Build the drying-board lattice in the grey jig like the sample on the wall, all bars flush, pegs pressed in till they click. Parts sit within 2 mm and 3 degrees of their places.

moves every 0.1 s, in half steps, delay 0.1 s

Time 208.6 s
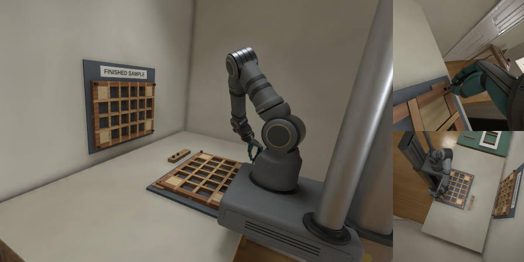C515 R581588474500600500600500506007t513530604i520548605m505550605e537482420

R495520505
R498518502
R502512500
R504510497
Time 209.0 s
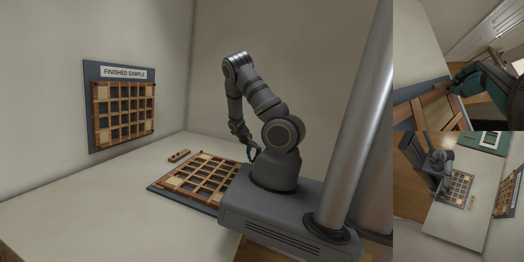C515 R581590475504600498600496507007t513530604i520548605m505550605e535486422

hold
R500506500
hold
hold
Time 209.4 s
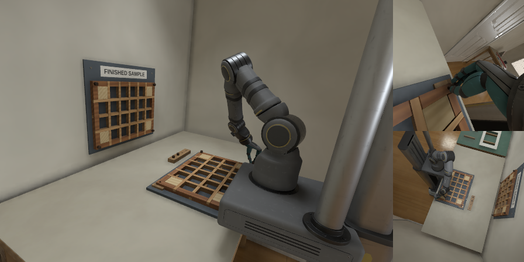C515 R581592474504600498600496507007t513530604i520548605m505550605e534487423

hold
hold
Rt501511496m500494497
Ri499495498m500495497
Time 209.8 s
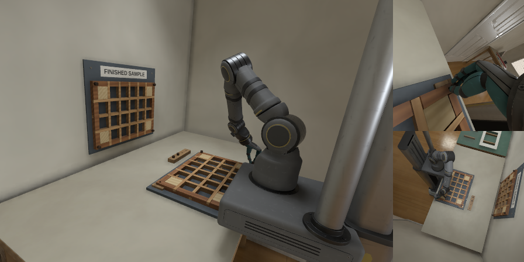C515 R581592474504600498600496507007t514530604i520548605m505550605e534487423

R500502500t500511496m500494497
R500504498498502498500m500495498
R498508498t500510497
R498510498
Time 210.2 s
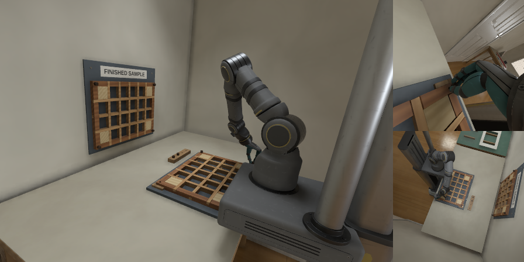C515 R581592474505600497600496507006t513530604i520548605m505550605e534487423

R498512500t501511496m500494497
R500512500t501513496i498494498m499493497
R500512500t501515494i498493497m499492496
R500508500
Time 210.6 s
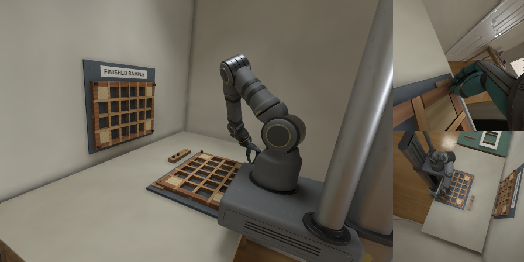C515 R581594474505600497600495506006t513530604i520547605m505550605e534488424

Rt501508498i499496499m500496499
Rt500499500i501500500m501500500
R500500500t500499500i500501500m501501500
R500498500t500498500i500502500m500502500
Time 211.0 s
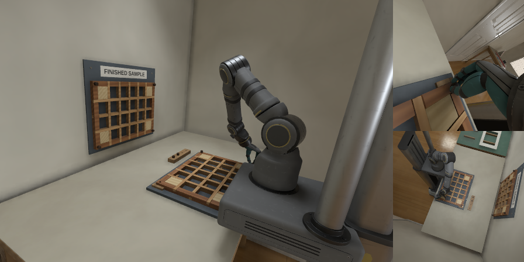C515 R581594474505600497600495506008t513529604i520548605m505551605e533489424

R498486500t500498500i500502500m500503500
R498470500t500498500i500503500m500503500
R506464499502500502500t500496500i500506500m500505500
R518468499505498507500m500502500
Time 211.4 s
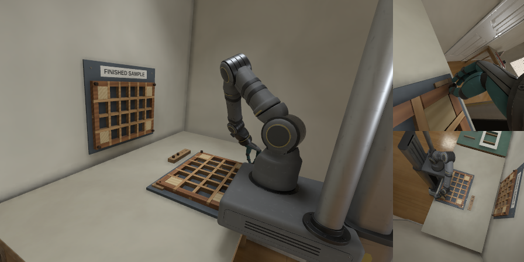C515 R581592474505600497600495506014t513526604i520551605m505554605e534488424

R526480498505498509500m500501500
R524492501
R518504499503500504500t499499500
R510514501
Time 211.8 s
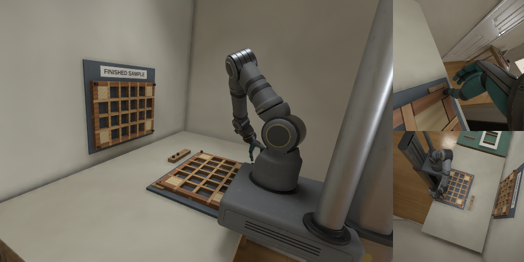C515 R584589474501600499600499507020t513523604i520556605m505556605e537483422

R504520501
R500524502
R500526500
R500528498e500516516
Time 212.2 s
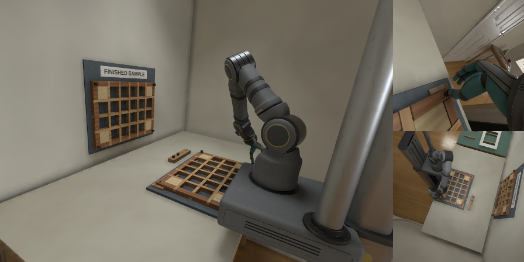C515 R585591474501600500600499506020t513523604i520556605m505556605e537485423

R500528498e498516516
hold
hold
hold
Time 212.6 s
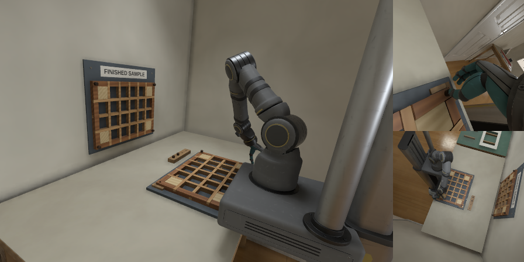C515 R585593474499600501600500506020t513523604i520556605m505556605e538485425

R500504498t500498501
R496490501
R480478503497494496500
R457470508500488498500t499494501i500504500m500504500
R423474515500476498500t500497500
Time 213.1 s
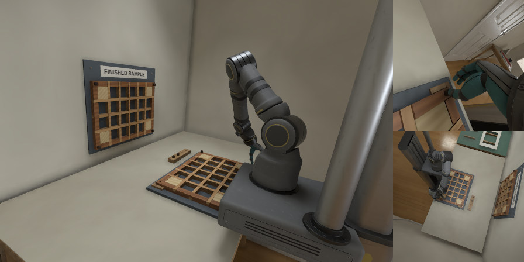C515 R584592474500600500600500507021t513522604i520556605m505556605e538485424

R394482523500468500500t500498500
R375492528500462500500
R366496527500460500500
R363498528500460500500
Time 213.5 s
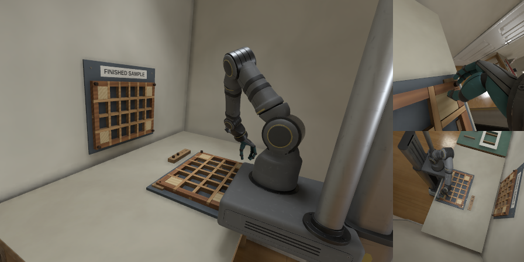C515 R570588477500600500598500522028t513519605i520560605m505560605e534483418

R363500528500460500500
R363500528500460500500
R363500528500458500500
R363500528500458500500e479518495
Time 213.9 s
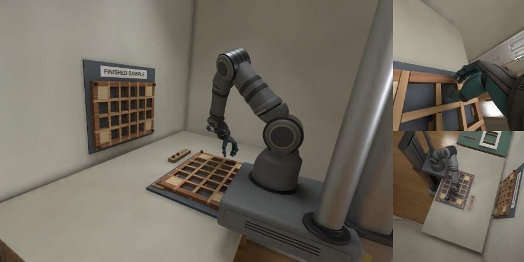C515 R548588482501600500590499543028t513519605i520560605m505560605e529485414

R363500528500458500500e480520499
R363500528500460502500
R364500527500460502500
R364500527500460502500
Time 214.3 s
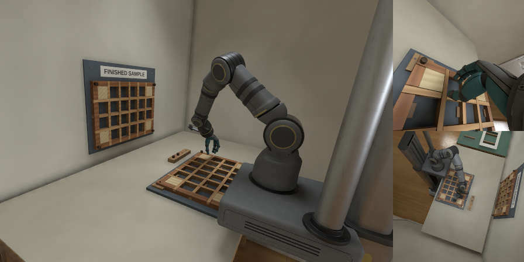C515 R526588487501600500578499563028t513519605i520560605m505560605e525488413

R364500527500460500500
R363500528500458500500
R366500527500460502500
R384502524500464502500
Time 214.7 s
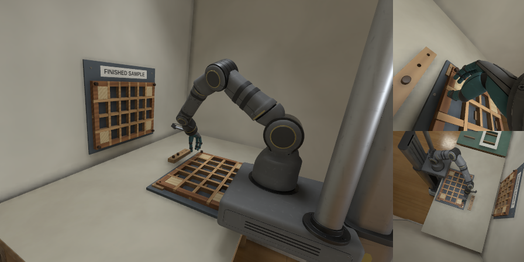C515 R504588491502600500562499579028t513519605i520560605m505560605e521494415

R406502519500472502500
R437506513500480502500
R465508509
R484508504
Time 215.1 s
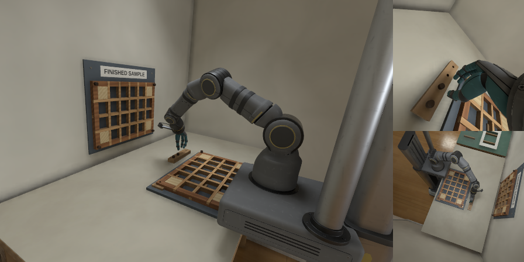C515 R487589494501600500547500588028t513519605i520560605m505560605e518501417

hold
hold
hold
hold
hold
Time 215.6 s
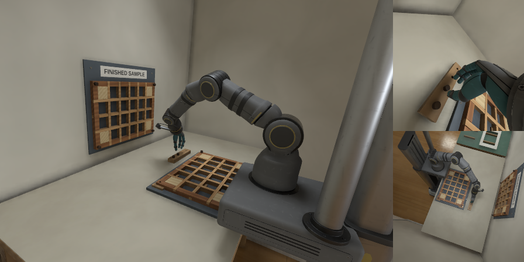C515 R485590495500600500545500589028t513519605i520560605m505560605e517502418

hold
R502522502t500503499i500499500
R503542504500498500500t500508499i499497500m500498500
R503548506t500505500i500495500m500496500
R501540504m500496500
R500524502t500502500i500495500m500496500
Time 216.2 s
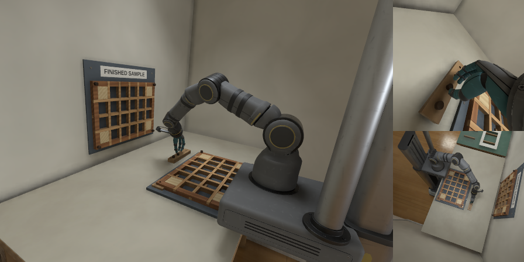C515 R485595495501600500545500590021t513524604i520557605m505558605e516505418

Rt500503500i500495500m500496500
Rt500503500i500495500m500496500
Rt500503500i500495500m500496500
Rt500504500m500496500
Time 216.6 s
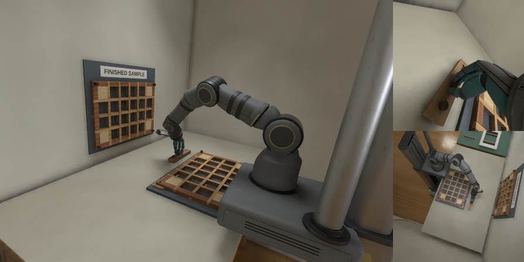C515 R485598496500600500544500590013t513527604i520551605m505553605e516507419

Rt500499500i500499500m500498500
Rt500505498i499497499m500499499
Rt501511496i499495498m500497498
Rt501512496i499494498
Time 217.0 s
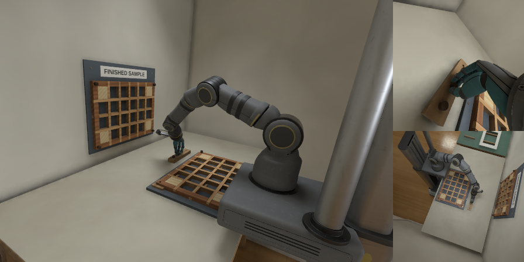C515 R485598495500600500544500590009t513528604i520549605m505551605e516507419

Ri499494498m500496498
R500484500m500495498
R500458498
R497438476
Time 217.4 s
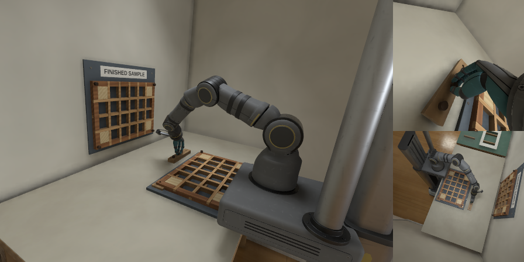C515 R485597495500600500544500590007t513529604i520549605m505550604e516507419

R491428439
R486440401
R482460375t502512496i498493497
R483478363t502513496m500494498e509446424
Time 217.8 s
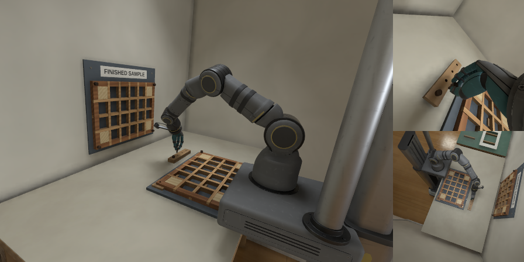C515 R484586485500600500544500590007t513529604i520549605m505550604e517498412

R482492357t502515495i498492497m500493497
R482496355
R482500355498500500500m499493497
R482500355
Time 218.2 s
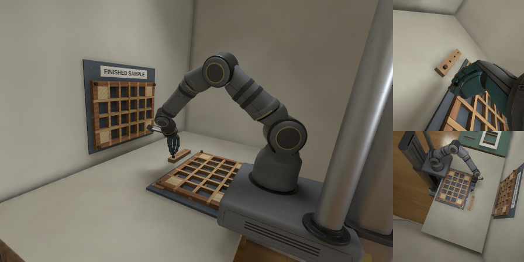C515 R480585463500600501544500590007t513530604i520549605m506550605e519490400

R482500355
R482502355
R480502357
R483506367
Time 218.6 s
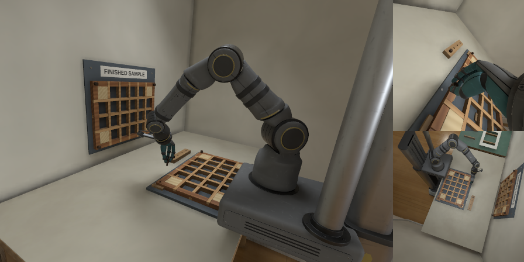C515 R477585439499600500544500590007t513530604i520549605m505550605e520486389

R486508387
R490512419t502509497i499494498m500496498
R493514450
R497512476
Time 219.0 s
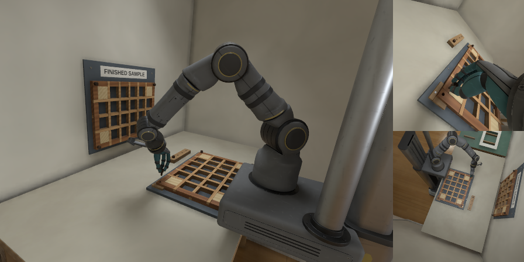C515 R475586421500600500544500590007t513530604i520549605m505550605e521486381

R499508492t501509497
hold
hold
hold
R500500502
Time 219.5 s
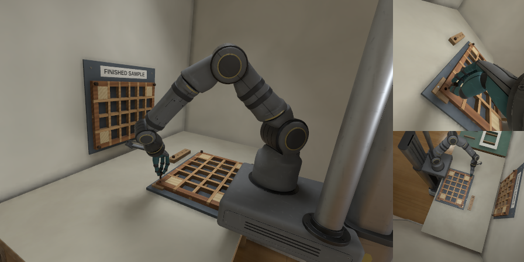C515 R475588419500600500544500590007t513530604i520549605m505550604e520486380

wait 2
R496508501506500497500
R494516499511502494500
R494520499
R498518502
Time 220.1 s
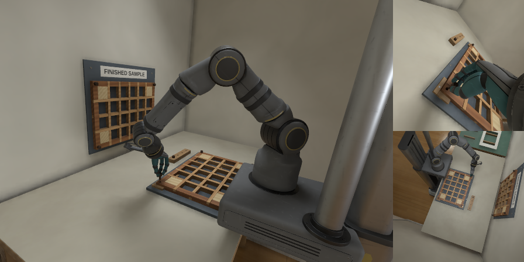C515 R474589419502600503545496589007t513530604i520549605m505550604e519488379

R503512504502500498500
R505510503
hold
R502506502
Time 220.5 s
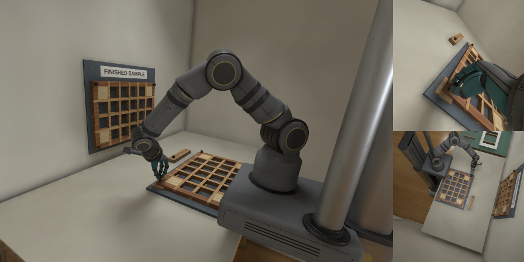C515 R474591420503600505545494589007t513530604i520549605m505550604e517491378

hold
hold
hold
hold
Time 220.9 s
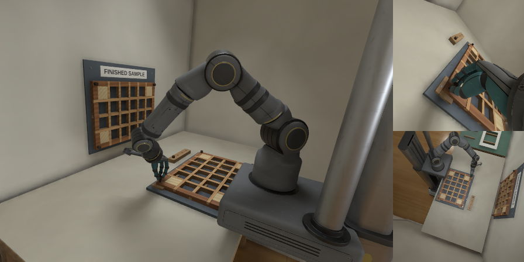C515 R474592420503600505545494589007t513530604i520549605m505550604e517491378

R500502502
R500506500
R500508500
R500510500
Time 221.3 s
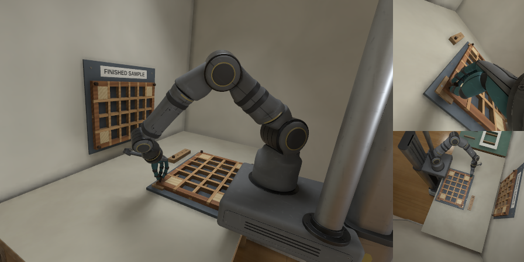C515 R474592419503600505545494589007t513530604i520548605m505550604e517491378

R500512502t501511496i499493497m500495498
R500512502t501512496i498492497m500494498
R500512502t501514495i498492497m500493497
Rt501511496i499494498m500495498
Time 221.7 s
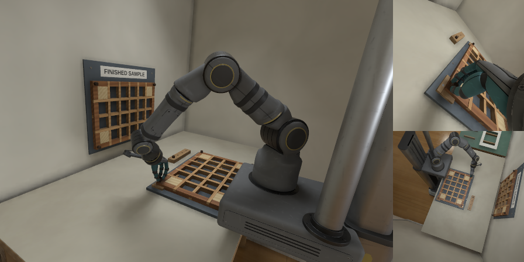C515 R474594419503600505545494589006t513530604i520548605m505550604e516492378

Rt500504499i500498499m500498499
R500502500t500499500i500501500m500501500
R500498500t500498500m500501500
R500492500t500498500i500502500m500502500
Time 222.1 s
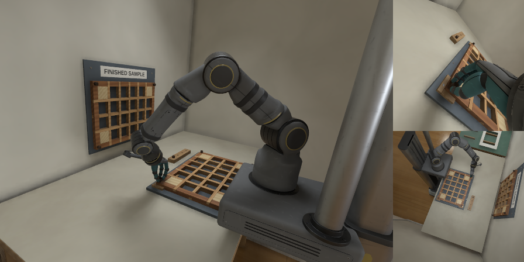C515 R474594419503600505545494589009t513529604i520549605m505551604e516492378

R500478502t500498500i500502500m500503500
R501466504t500497500i500504500m500504500
R506464513494500503500i500503500
R513474522491500505500t500498500i500504500m500501500
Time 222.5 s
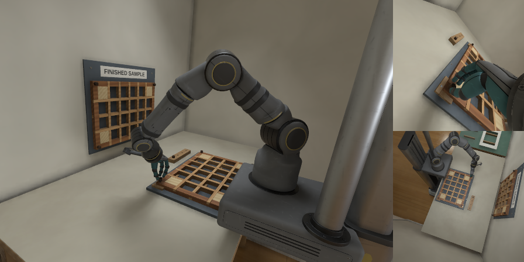C515 R474591420503600505545495589015t512526604i520552605m505555604e517491378

R516488526491500505500t500498500
R513500522
R508510513t500498501m500501501
R503518508
